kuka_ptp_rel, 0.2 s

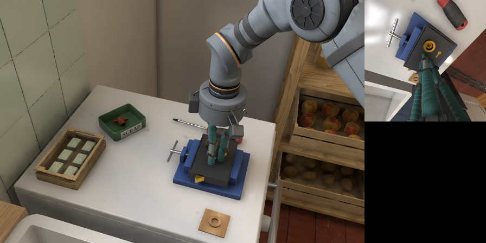R joints 59 -20 51 89 -12 47 -35, 469 -398 68, 0 0 -100, -27 -96 0, 16. Torso joints 840. Camera 395 221 714, 19 -73 -66, -96 -28 4

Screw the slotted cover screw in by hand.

PTP_REL {A1 1.52, A2 -2.27, A3 0.14, A4 -0.43, A5 -0.62, A6 0.31, A7 -22.42}
